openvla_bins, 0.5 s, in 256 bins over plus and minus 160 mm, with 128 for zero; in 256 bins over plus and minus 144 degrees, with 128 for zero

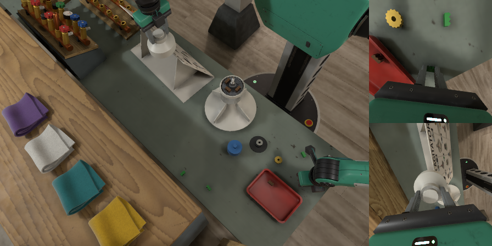R -88 -302 916, 12 38 92, 77 -61 15, 51. L 460 225 1000, 11 38 92, 99 -7 -10, 21. Camera 1076, -11 -39 -92

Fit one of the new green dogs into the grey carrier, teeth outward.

128 128 128 128 128 128 96 77 51 109 129 132 137 0
